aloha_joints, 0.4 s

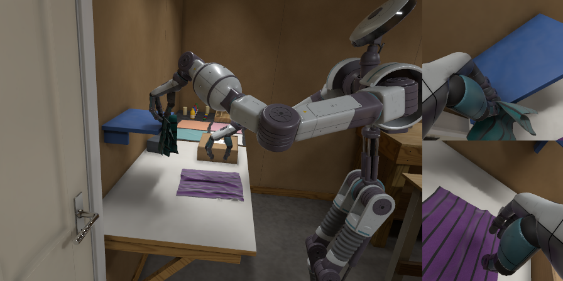R joints 47 37 -50 118 23 -89 56, 624 -99 967, 0 1 -100, 100 0 0, 46, tips 21 25 153, 30 91 154, 6 91 154. L joints 85 27 -59 81 46 -85 44, 867 101 1195, -1 0 -100, -100 0 1, 0, tips 20 -47 154, 30 -64 155, 5 -62 154. Torso joints 557. Base. Camera 600 1290 1509, 5 -95 -32, -99 -7 7
[1.477, 0.475, -1.037, 1.415, 0.802, -1.475, 0.761, 0.00, 0.020, -0.047, 0.154, 0.030, -0.064, 0.155, 0.005, -0.062, 0.154, 0.816, 0.643, -0.873, 2.066, 0.399, -1.546, 0.976, 0.38, 0.021, 0.025, 0.153, 0.030, 0.091, 0.154, 0.006, 0.091, 0.154, 0.557, 0.000, 0.000, 0.000]

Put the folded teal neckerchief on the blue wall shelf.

[1.484, 0.445, -1.038, 1.339, 0.794, -1.441, 0.727, 0.00, 0.025, -0.081, 0.140, 0.028, -0.041, 0.146, 0.006, -0.054, 0.149, 0.816, 0.644, -0.873, 2.066, 0.399, -1.546, 0.976, 0.39, 0.021, 0.025, 0.153, 0.030, 0.091, 0.154, 0.006, 0.091, 0.154, 0.557, 0.000, 0.000, 0.000]
